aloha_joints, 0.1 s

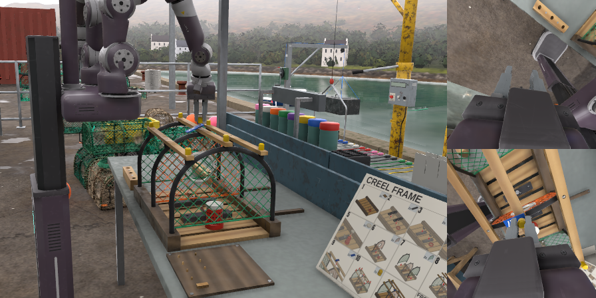R joints -2 -1 44 113 35 23 -102, 352 -128 363, 8 23 -97, 95 -32 0, 17. L joints 95 -16 40 107 0 49 -80, 37 470 469, 0 1 -100, 25 -97 0, 40. Torso joints 897. Base. Camera -241 -1592 591, 41 88 -21, 91 -42 2
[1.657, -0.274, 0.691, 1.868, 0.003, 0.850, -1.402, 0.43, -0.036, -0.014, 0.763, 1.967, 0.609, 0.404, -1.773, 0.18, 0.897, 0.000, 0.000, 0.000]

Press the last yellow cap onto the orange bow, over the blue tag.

[1.657, -0.274, 0.691, 1.868, 0.003, 0.850, -1.402, 0.43, -0.035, -0.009, 0.783, 1.956, 0.628, 0.394, -1.793, 0.00, 0.897, 0.000, 0.000, 0.000]
